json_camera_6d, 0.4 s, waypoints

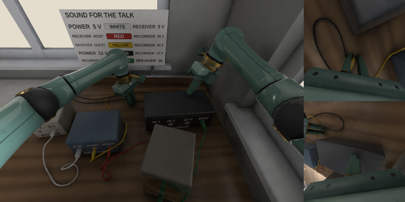R 154 -39 566, -39 69 61, 84 -1 55, 0. L -94 7 658, 17 77 62, -53 60 -60, 17. Base. Head 13 45. Camera 1263, 0 -71 -70
{"right": {"position": [0.154, -0.039, 0.566], "rotation": [-0.387, -0.725, 0.570, 0.836, -0.015, 0.548], "gripper": 0.000}, "left": {"position": [-0.094, 0.007, 0.658], "rotation": [0.829, 0.226, -0.512, -0.533, 0.598, -0.599], "gripper": 0.017}, "base": [0.000, 0.000, 0.000], "head": [0.219, 0.781]}

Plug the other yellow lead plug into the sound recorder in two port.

{"right": {"position": [0.154, -0.039, 0.566], "rotation": [-0.387, -0.725, 0.570, 0.836, -0.014, 0.548], "gripper": 0.000}, "left": {"position": [-0.108, 0.000, 0.665], "rotation": [0.829, 0.225, -0.513, -0.533, 0.597, -0.599], "gripper": 0.000}, "base": [0.000, 0.000, 0.000], "head": [0.219, 0.781]}
